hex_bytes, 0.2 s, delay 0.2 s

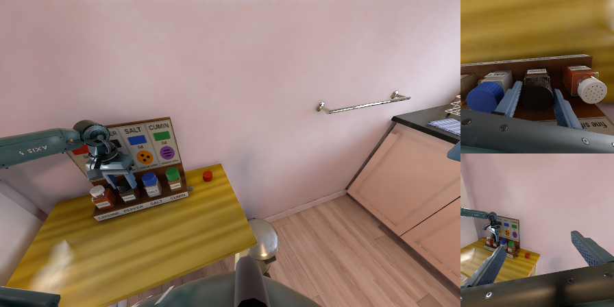R 281 77 159, -67 7 74, 70 -28 66, 110. L -373 421 358, 0 100 0, -100 0 -3, 51. Base. Camera 1444, 0 62 79, 100 0 0

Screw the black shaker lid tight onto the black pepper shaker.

8008008008008008000007FC809802802805313891800800800
